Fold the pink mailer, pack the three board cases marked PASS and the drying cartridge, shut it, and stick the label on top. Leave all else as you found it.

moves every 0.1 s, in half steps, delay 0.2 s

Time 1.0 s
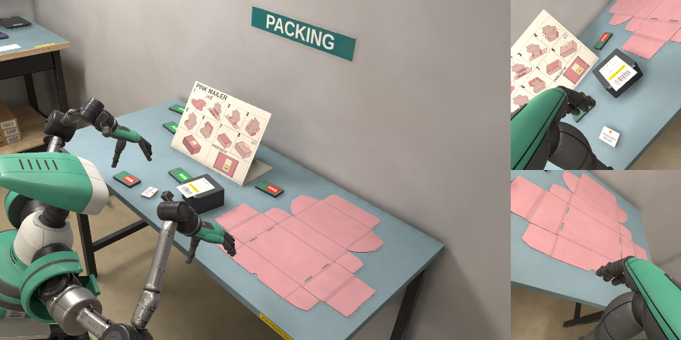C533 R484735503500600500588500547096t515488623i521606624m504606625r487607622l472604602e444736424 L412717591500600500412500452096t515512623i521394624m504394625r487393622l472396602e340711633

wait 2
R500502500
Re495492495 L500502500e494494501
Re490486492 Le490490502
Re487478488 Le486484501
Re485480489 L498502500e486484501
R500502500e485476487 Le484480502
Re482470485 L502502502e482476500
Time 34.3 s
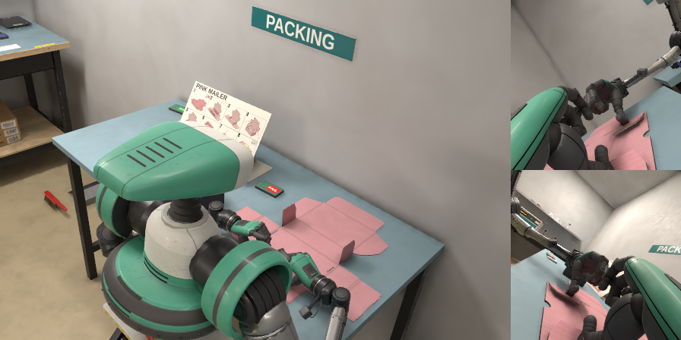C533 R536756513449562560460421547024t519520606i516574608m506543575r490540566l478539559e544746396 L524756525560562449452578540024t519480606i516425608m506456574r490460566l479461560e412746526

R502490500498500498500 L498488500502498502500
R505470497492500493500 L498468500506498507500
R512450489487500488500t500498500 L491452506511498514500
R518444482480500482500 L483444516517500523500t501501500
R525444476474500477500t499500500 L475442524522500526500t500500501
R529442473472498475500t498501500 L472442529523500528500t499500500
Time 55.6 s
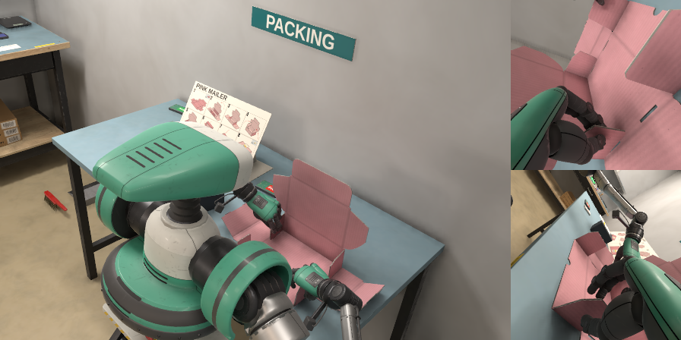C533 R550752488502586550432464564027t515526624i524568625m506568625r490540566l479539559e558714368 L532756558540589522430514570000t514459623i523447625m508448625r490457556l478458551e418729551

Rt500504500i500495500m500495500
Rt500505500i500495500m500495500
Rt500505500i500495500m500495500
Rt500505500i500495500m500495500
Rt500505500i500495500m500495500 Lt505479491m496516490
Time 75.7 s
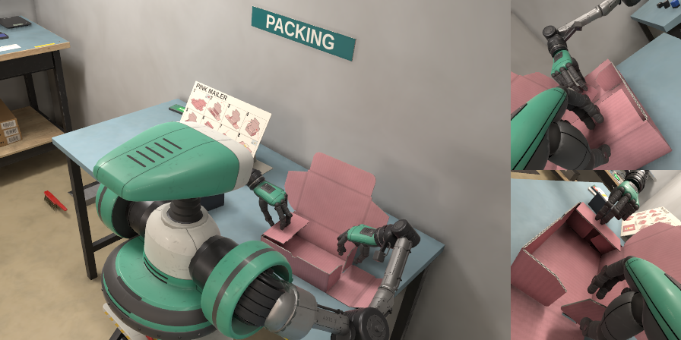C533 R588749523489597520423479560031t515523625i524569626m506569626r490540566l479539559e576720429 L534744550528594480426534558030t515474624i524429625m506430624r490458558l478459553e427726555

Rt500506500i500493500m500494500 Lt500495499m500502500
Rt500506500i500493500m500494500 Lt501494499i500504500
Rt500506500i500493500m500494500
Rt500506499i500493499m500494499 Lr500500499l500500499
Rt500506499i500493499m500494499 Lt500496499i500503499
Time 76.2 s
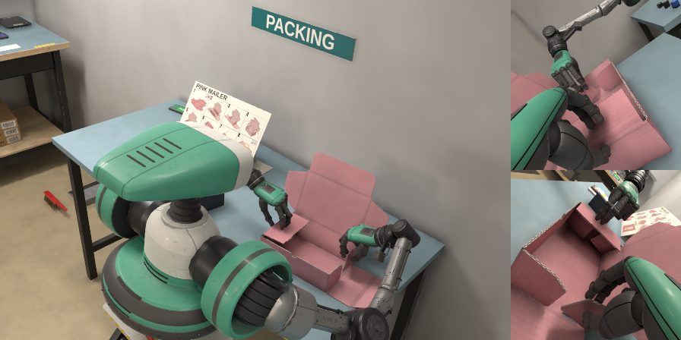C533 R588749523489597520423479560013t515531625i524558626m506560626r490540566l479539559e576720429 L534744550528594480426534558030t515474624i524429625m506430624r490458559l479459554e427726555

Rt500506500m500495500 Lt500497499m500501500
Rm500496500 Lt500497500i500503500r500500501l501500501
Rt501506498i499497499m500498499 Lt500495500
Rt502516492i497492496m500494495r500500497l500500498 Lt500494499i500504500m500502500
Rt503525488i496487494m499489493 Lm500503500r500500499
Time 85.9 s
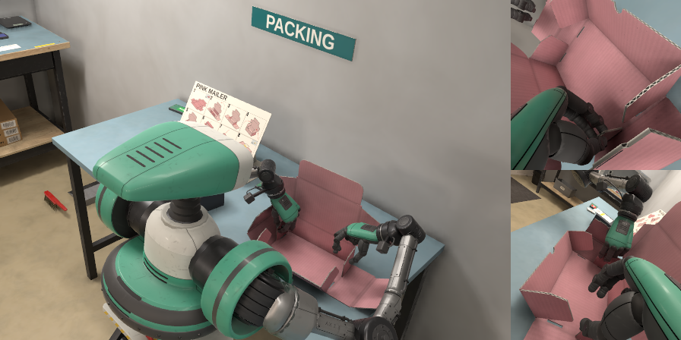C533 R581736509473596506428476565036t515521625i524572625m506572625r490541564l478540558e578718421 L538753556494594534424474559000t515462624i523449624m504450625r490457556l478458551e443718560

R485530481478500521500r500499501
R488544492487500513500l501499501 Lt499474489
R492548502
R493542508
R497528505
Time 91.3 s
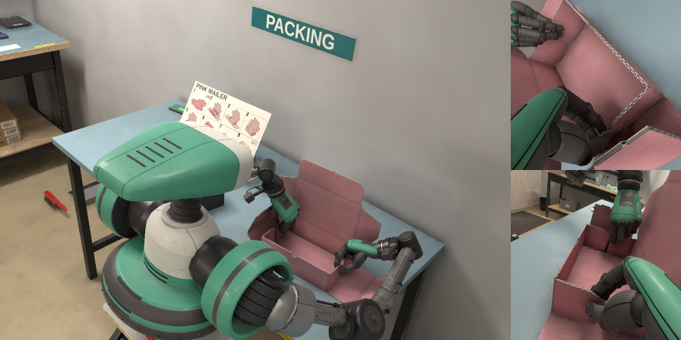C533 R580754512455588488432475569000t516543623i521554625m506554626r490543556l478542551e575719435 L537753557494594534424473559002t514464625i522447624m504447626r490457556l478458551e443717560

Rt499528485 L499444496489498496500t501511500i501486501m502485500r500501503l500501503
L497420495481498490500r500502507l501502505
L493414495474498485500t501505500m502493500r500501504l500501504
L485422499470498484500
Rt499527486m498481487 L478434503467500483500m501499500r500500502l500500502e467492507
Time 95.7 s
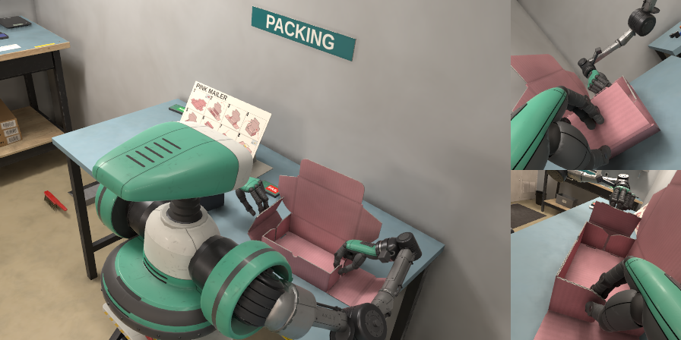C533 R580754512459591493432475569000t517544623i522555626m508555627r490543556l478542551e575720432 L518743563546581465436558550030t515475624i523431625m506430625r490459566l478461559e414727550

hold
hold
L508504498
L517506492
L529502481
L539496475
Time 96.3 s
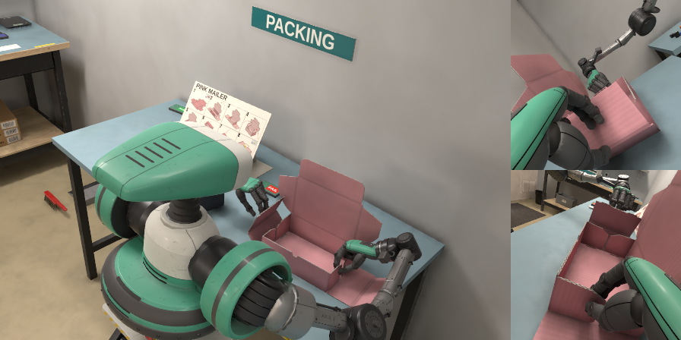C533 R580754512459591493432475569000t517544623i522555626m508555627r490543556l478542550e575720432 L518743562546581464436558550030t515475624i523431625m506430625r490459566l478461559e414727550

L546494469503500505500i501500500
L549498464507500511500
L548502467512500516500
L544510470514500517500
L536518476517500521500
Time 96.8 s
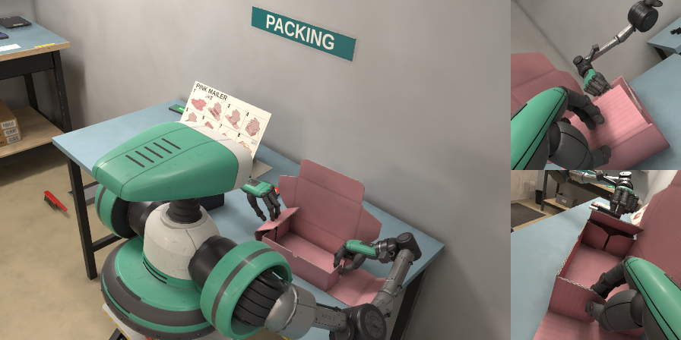C533 R580754512459591493432475569000t517544623i522555626m508555627r490543556l478542550e575720432 L528742555542584467433554551030t515475624i524431625m506430625r490459566l478461559e419729551

L529524481517500521500
L517518492511500514500
Lm500501500
Lm500502500
hold
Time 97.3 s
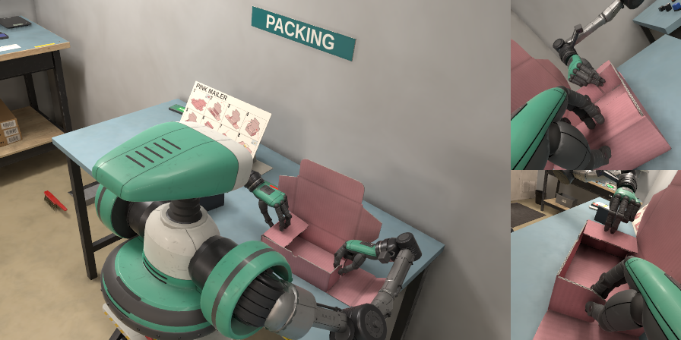C533 R581754512459591493432475569000t517544623i522555626m508555627r490543555l478542550e575720432 L534746550530593478427537557031t515476624i524431625m506430625r490459566l478461559e427727554

hold
hold
L506510501501500506500m500502499
L508518498504500509500
L509522496507500511500
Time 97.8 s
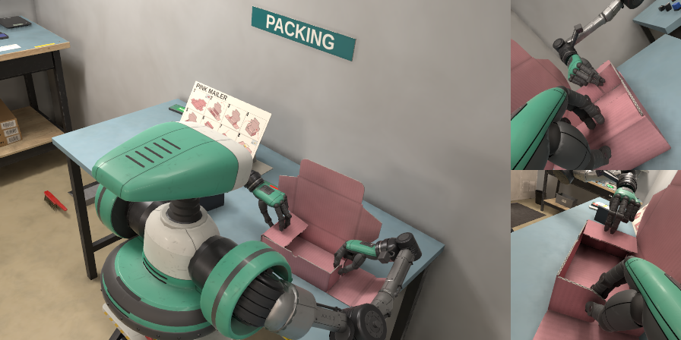C533 R580754512459591493432475569000t517544623i522555626m508555627r490543555l478542550e575720432 L534746550530593478427537557031t515476624i524431625m506430626r490459566l478461559e427727554

L509520496508500510500
hold
L506508501t501498500i499500500
Lt501497500
hold
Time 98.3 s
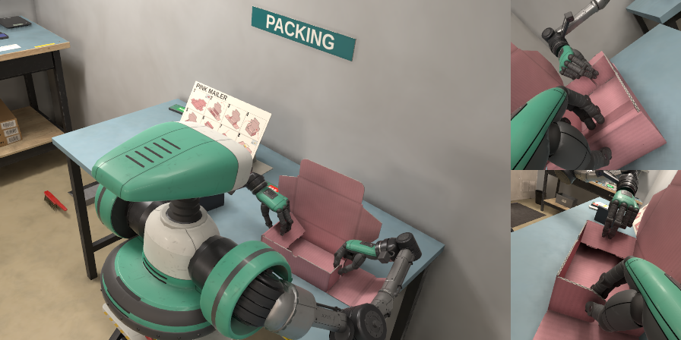C533 R580754512459591493432475569000t517544623i522555626m508555627r490543555l478542550e575720432 L535750550523596482424529559032t515478624i524431625m506431625r490459566l478461559e429726555

Lt500496500m500501501
L502508502500500502500t500499500i500505500m500499501
L502516502503500505500
L500520502t500497500i500501500m500501500
L499516504498500500500t501490498i500502499m500504499r500500499l501500499
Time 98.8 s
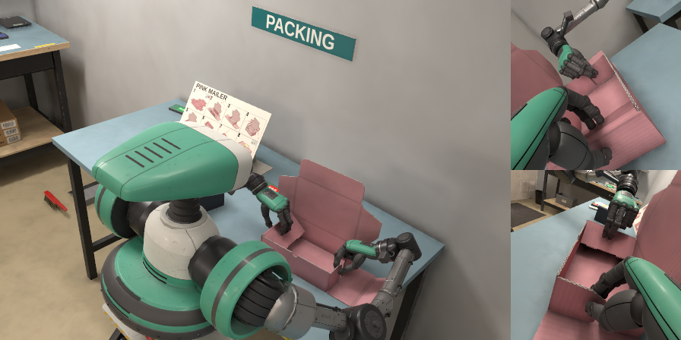C533 R580754512459591493432475569000t517544623i522555626m508555627r490543555l478542550e575720432 L535750550522596483424528559031t515478625i523432626m506431626r490459566l478461559e429726555

L495512507494500493500i500501499l501500498
L494510510492500490500t501491498i500504499m500504499r500500498
L496510509492500490500i499505499m500505499r500500498l500500498
L497510507492500492500t500493499i499506499m500506498r500500498
L499512506494500493500t500492499i499506499
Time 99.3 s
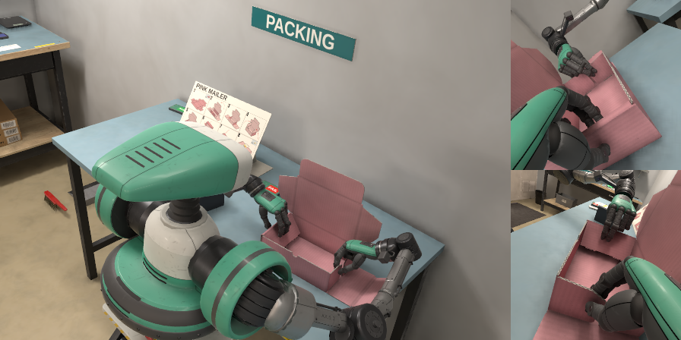C533 R580754512459591493432475569000t517544623i522555626m508555627r490543555l478542550e575720432 L533753551526595480425532558025t515473624i524433625m507432625r490459564l479461558e427727554

L499514504t500492499i499506499m499506498r500499498l500500499
L501514504t501491498i499507498m499506498
Lt501491498i500507498m500506498l500499499
Lt501490497i500507498m500506498r500500499
Lt501489497m500506498l501500499
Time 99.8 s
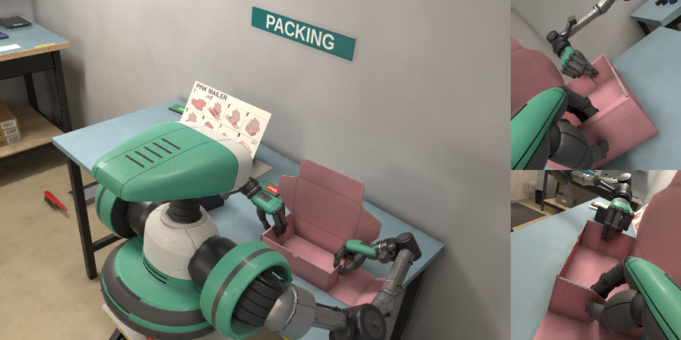C533 R580754512459591493432475569000t517544623i522555626m508555627r490543555l478542550e575720432 L533754551529593478427537557015t515467623i523437624m506437624r490458561l478460556e426728553

Lt501488496i499506498m500506498r500500499
Lt501487496i499506498
L504508501t501485496i499506499m499505499r500500498l500500499
L504516501t501484495m499505498l500499498
L504524501498500502500t502483494i499506498m499505498r500500498
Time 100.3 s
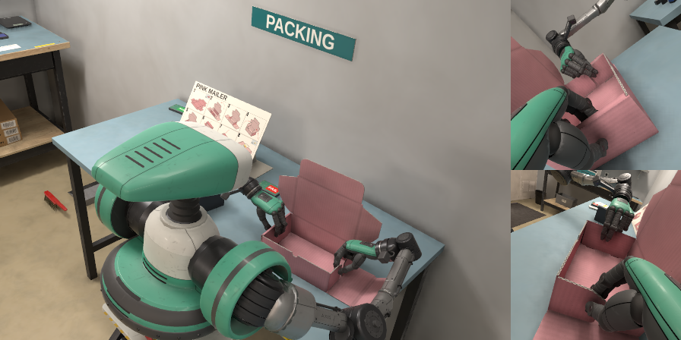C533 R580754512459591493432475569000t517544623i522555626m508555627r490543555l478542550e575720432 L533754551529593478427537557009t515466623i523442623m507441623r490458561l479460555e426728553

L506528499507500513500t501485495m500505498r500499497l500499498
L508532498516500525500i499504498l500499498e518482516
L507534496520498533500t501487496i499504499m500504499
L505534497517498531500t501488496i500503499m500503499r500501499
L504526499501500514500t500489497r500501500
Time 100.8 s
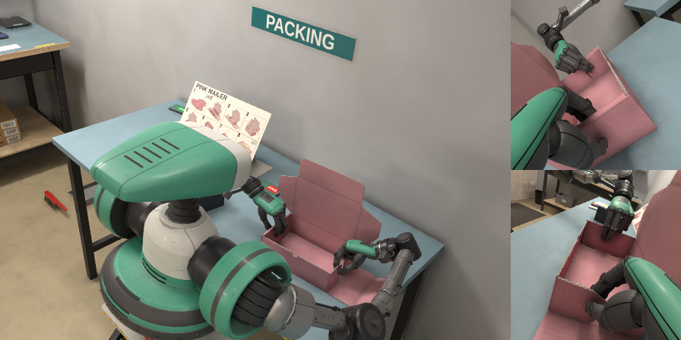C533 R580754512459591493432475569000t517544623i522555626m508555627r490544556l478542550e575720432 L533755552522597486424526560007t516464623i523442624m506442623r490456557l478458552e427727554

L500518500484502493500t500490497
L498518502475502479500t500490497
L497522505474500475500
L499530504480498482500i499502500m500502499l500500499
L500538502
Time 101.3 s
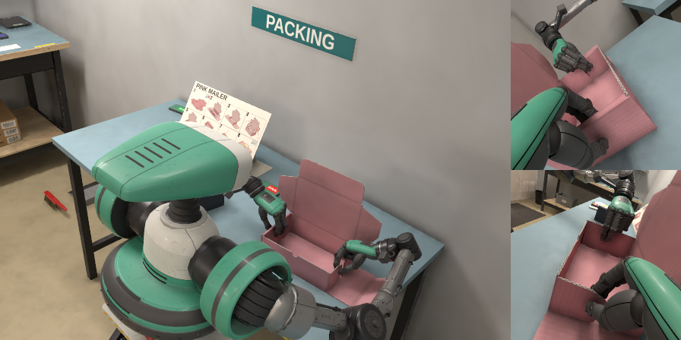C533 R580754512459591493432475569000t517544623i522555626m508555627r490543556l478542550e575720432 L533755552524596483425530559008t516465623i523442624m506442624r490456557l478458551e427726555

L504540499500500510500t500490497
L507542496510500525500r500501498
L507544496515500531500
L505544497516498533500r500501499
L505546497513498532500
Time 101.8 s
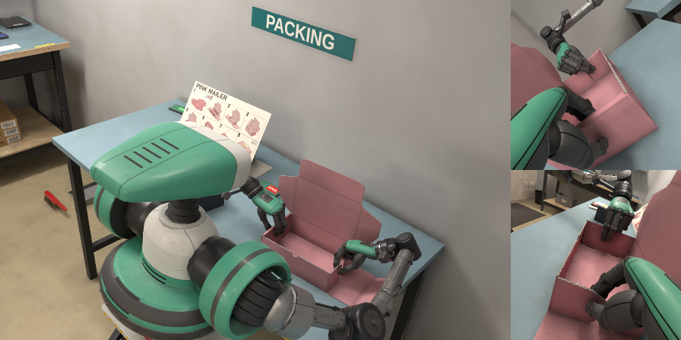C533 R580754512459591493432475569000t517544623i522555626m508555627r490544556l478542550e575720432 L533755552525596485425529560008t517464623i523442624m506442624r490456556l478458550e426727554

L503542497508500529500
L502530498
L500518498494500511500
L500514500493500506500
hold
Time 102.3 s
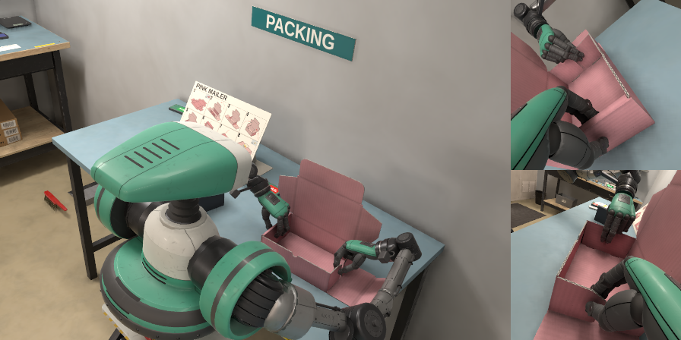C533 R580754512459591493432475569000t517544623i522555626m508555627r490544556l478542550e575720432 L533755552510599497421510561007t517464623i523442624m506442623r490457554l478458550e431723557

Lt500490497i500504499m500504499
hold
hold
L500514500488500490500
L498514502477500479500
L497518503471500472500
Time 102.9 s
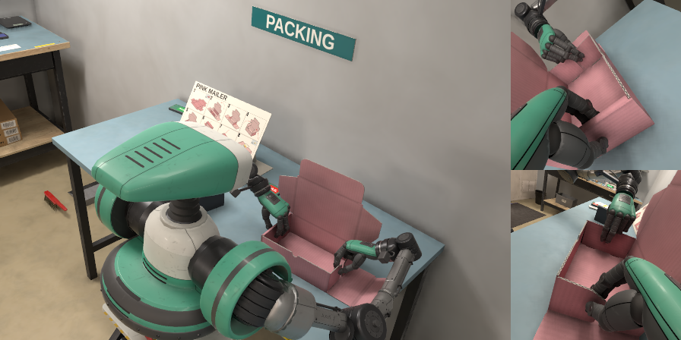C533 R580754512459591493432475569000t517544623i522555626m508555627r490543556l478542550e575720432 L533755552509599495421511561007t516464623i523442625m506442624r490457555l478458550e432723557

L497522505474500473500t501489497
L499532504481500480500i500502499m500502499
L500542502t501489497
L504544499500498510500
L505546497510498525500t500489497r500501499
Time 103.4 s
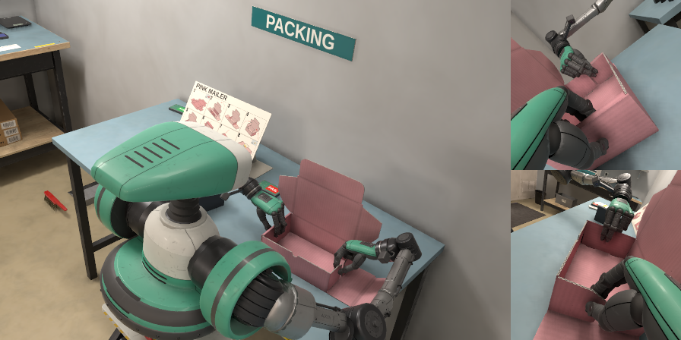C533 R580754512459591493432475569000t517544623i522555626m508555627r490543556l478542550e575720432 L533755552531593479428538558008t516465623i523443624m507442624r489455558l478458550e425728553

L507546496516500533500e524484517
L505548497514500536500r500501499
L505548497511500532500
L503546497508500527500
L502532498
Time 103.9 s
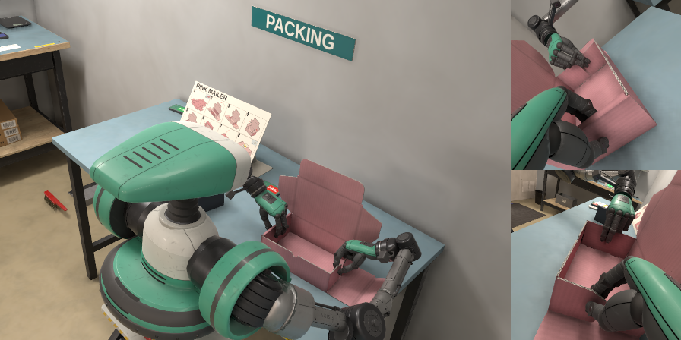C533 R580754512459591493432475569000t516544623i522555626m508555627r490544556l478542550e575720432 L533755552517598492423518561007t517464624i524442624m507442624r490456555l478458550e428724556

L500518498494500511500m499503499r500500502
L500514500
hold
hold
L500514500486500493500
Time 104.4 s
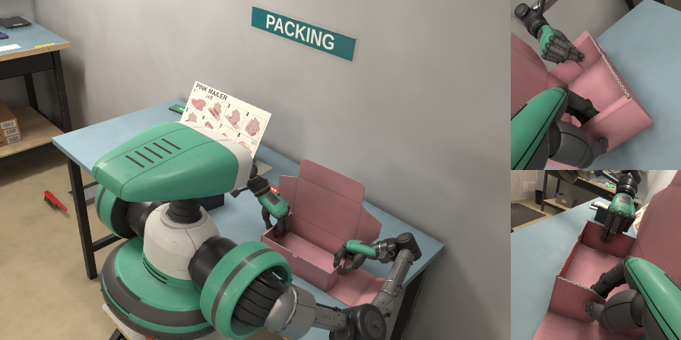C533 R580754512459591493432475569000t517544623i522555626m508555627r490543556l478542550e575720432 L533755552510599495422510561007t516464624i523442624m506442624r490457554l478458550e431723558

L498514502477500480500
L497518505473500471500
L497524505473500471500
L499538504479500480500m500502499
L501550504
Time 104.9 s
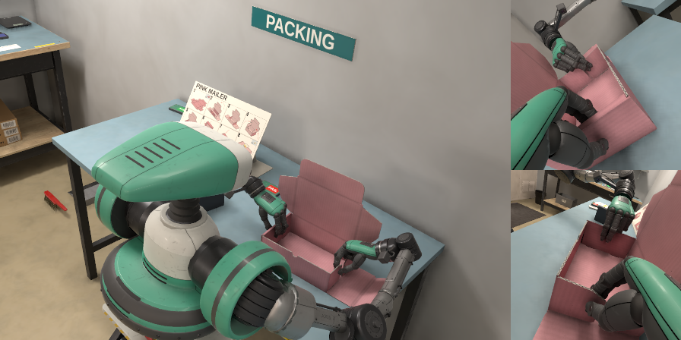C533 R580754512459591493432475569000t517544623i522555626m508555627r490543556l478542550e575720432 L533755551524596483425529559008t515466624i523443624m506443624r490456557l478458550e427725555

L504554501500498510500r500501499
L506556499510498526500
L507556496514498536500
L505558497515498538500
R508506507498500500500 L508506507498500498500r500501499
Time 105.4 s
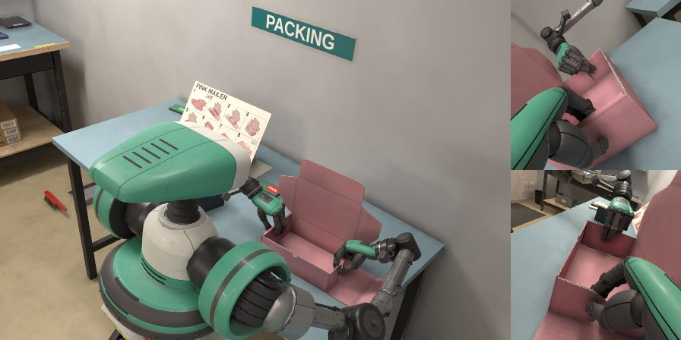C533 R580754512459591493432475569000t517544623i522555626m508555627r490544556l478542550e575720432 L533755552526596486425529560007t516464624i523442624m506442624r489455557l478458550e426727554

hold
L506506507
Li499503499m500504499
hold
R500512500t502525488i498484493m497484491 L502510500495500505500t500489496i499504499
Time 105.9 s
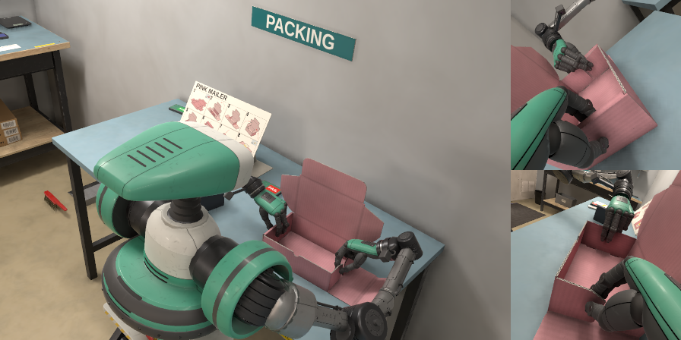C533 R581754513459591493432475569000t517544623i522555626m508555627r490544556l478542551e575720432 L534755553525596488425527561006t517464624i523443624m506443624r490456556l478458550e426726555

R500518500t501521490i499486494m497486492 L504516499492500512500t500488496
R500522500500500500500t501518492i499487495m497488493 L504524499493500514500
R500522500t500516493i499488496m498489494 L504532501491500506500t501488496
Rt500514494i498489496 L502542502t501488496
Rt500513495 L502550502492500502500m500503498
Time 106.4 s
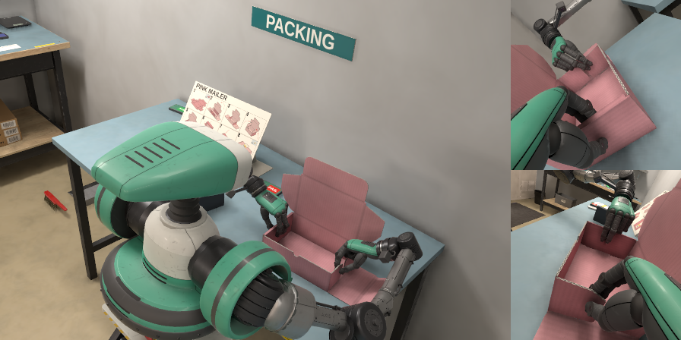C533 R581754513459591494432474569000t517544623i523555626m507556627r490544556l478542551e575720433 L534755552521597486424525560006t515464624i523443624m506443624r489456555l478458550e429725555

Rt501512495m498489494 L502554502496500509500
Ri498490496 L504552499502500518500
Rt501512496m498490495 L506552499506500525500
Rt501511496 L505554497506500527500
R508506507498500500500 L506506507498500500500
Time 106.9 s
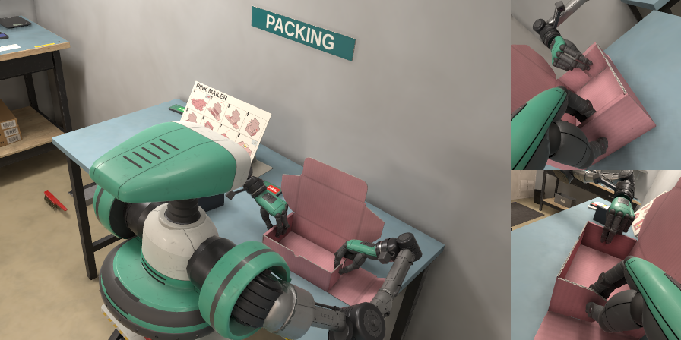C533 R581754512459591494432474569000t516543623i524555626m506556627r490544556l478542550e575720433 L534755552521597489424523561006t516464623i523444624m506443624r490456555l478458550e429726555

L508506507498500500500r500500502
R505506505 L509506504498500502500
L504506499502500508500
Lt500490497
Lm499505498
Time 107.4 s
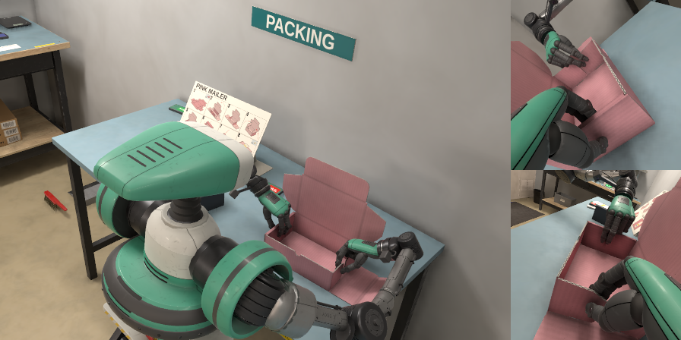C533 R582754513459591494432474569000t516543623i524555626m506556627r490544556l478542550e575720432 L535755553517598493424518562005t516463623i523443625m506443624r490457555l478458550e431724556

Rt502514495i498489496 Lt501488496i499505498
R489506494500502500500t503522490i497485494m499486493r500499500 L495506497498502500500t502480492i499509496m499509496r500500501l501500501
R475506487500506500500t504525488i496483493m499485492 L487506495498506500500t502477490i499511496m500511495
R467508481498508502500i496483492 L480506494498508502500t503476490i498512496
R464508477498508502500m500484491 L478508493498508502500m500512494
R464508477498508500500 L476508493498508502500i498512495m499512494
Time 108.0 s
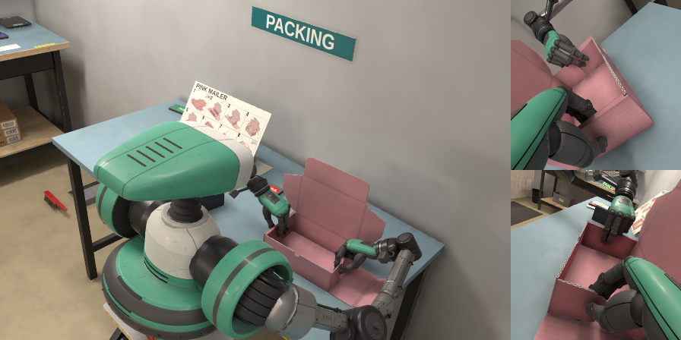C533 R580754513460591495434474570000t515543623i524554626m505556627r490543556l478542551e575721429 L535755553517598492424518563004t516462623i523443624m506443624r490457556l478458551e430724556

R463508480498508500500i491483491m502483490 L476508495498508502500
R465510479498508500500t507525488i490482491m503482489 L476512495500510502500
R465510479498508502500 L477514497500510502500
R474510483 L481514498498506502500
Rt508525488m499486493r500501500
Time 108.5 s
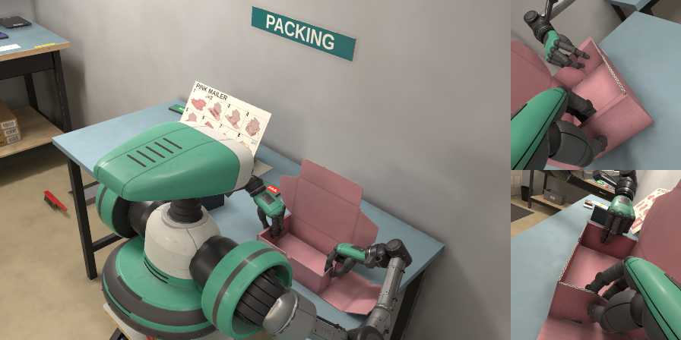C533 R572754508459591498439474575000t513543623i528552625m502556626r490543556l478542551e573725418 L530755551516598491429518568004t516462623i523443625m507443624r490457556l478458551e427724556

R495508497
Rt509525488m497487494
L496514501
hold
Rt506515494i495488495m499491496 Lt503476489i497514494m498513493
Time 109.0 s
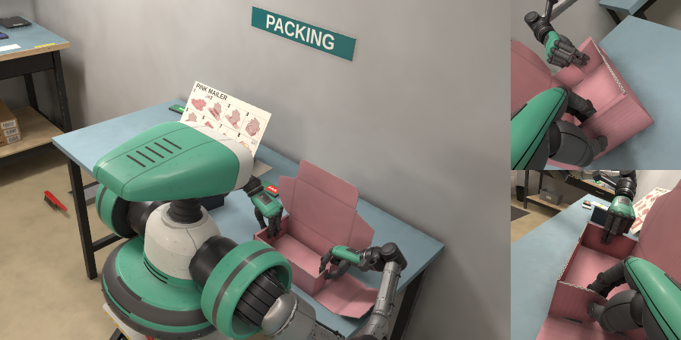C533 R569754506458591499441474576000t514544623i526553626m508556627r490544556l478542551e573726415 L528755551516598491431518570004t516462623i524443625m507443624r490457556l478458551e426724556

R499506496t501503499i499498499m500498499
R501500496t500499500i500501500m501500500
R503494495t500498500i500501500m500501500
R503476495t501498500i500501499m500501499
R503444497t501498500i500502499m500502499
R510424492502500498500t501492500i500508499m500507499r500498502l500498502
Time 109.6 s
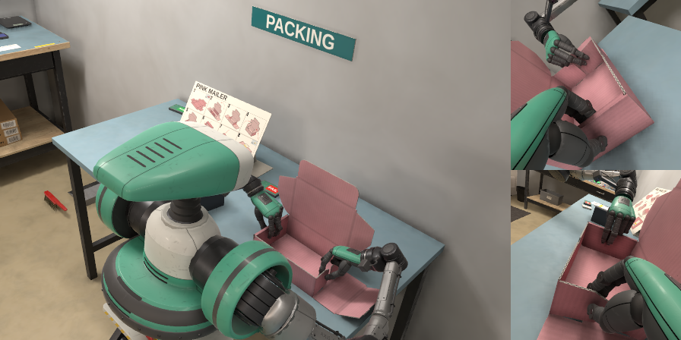C533 R569754505458591499441474576000t513542623i527556626m509558627r490544556l478542551e573726414 L528755551516598491431518570004t516462623i522443625m504443624r490456556l478458551e426724556

R531430473507500496500t501484500i499514499m499511499r500499503l500499503
R554454449513500495500t501486501i498512500m498510499r500498506l500499503e513472456
R573482433517498494500i498506501r500500504l501498504
R582504425519498492500m499502500r500500504l501498504
R583514422521498491500i499499500r500500502
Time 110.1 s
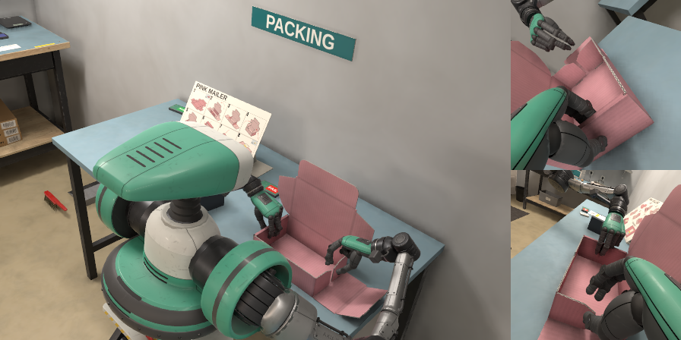C533 R575740500460592503440472575026t514528624i526568625m507568626r490542559l478541553e576721410 L528755551516598491431518570004t516462623i522443625m504443624r490456556l478458551e426724556

R583514422521500491500m500499500r500500502l501499502
R583514422519498492500r500500502l500500502
R580520427519498492500l500500502
R575528432517498492500r500499501 L497516503
R560544446513500495500r500499501 L497518503
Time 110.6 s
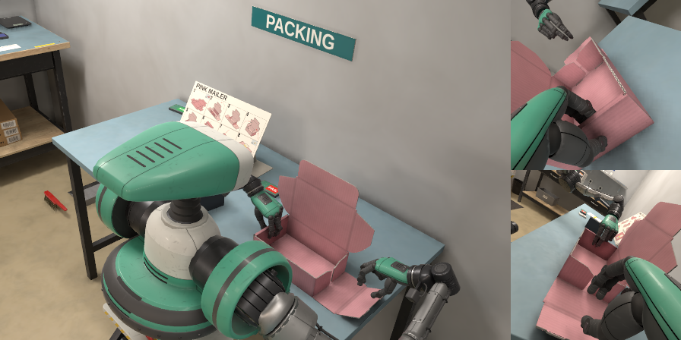C533 R596742481467592519437463569030t515525624i524569625m506569625r490542564l479538558e575717397 L528755551516598491431518570004t516462623i522443625m504443624r490456556l478458551e426724556

R533562472507500496500e496506501
R507576496e493514508 L497520503
R494576510e492520510 L497522503
R490562512 Lt503474488i499513495m501512494
R494534510
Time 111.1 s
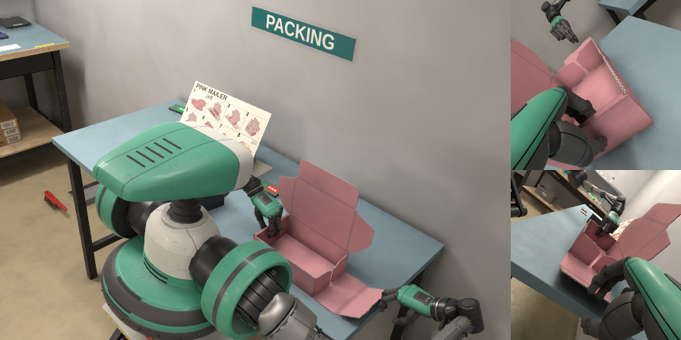C533 R608754470470591529435459564030t515525624i524569625m506569625r490541566l478539559e574718396 L528755551516598491431518570004t516462623i522443625m504443624r490456556l478458551e426723556

R499510506
hold
hold
hold
hold
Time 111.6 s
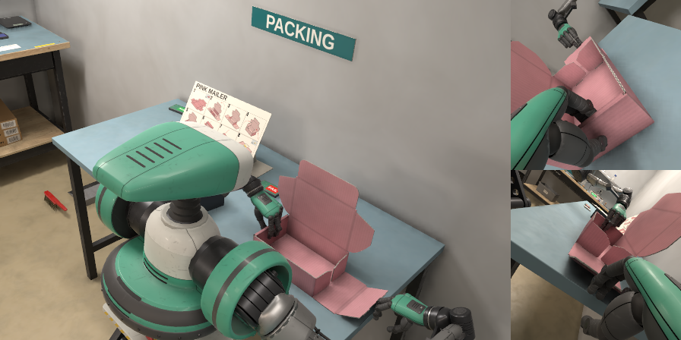C533 R606762471471591528435459564030t515525624i524569625m506569625r490541566l478539559e573721397 L528755551516598491431518570004t516462623i524443625m506443624r490456556l478458551e426724556

R496498509
R488494519502500500500
R475494534504500501500
R462496543505500503500
R454500549503498505500m500505501
R448506552504498507500m500511503
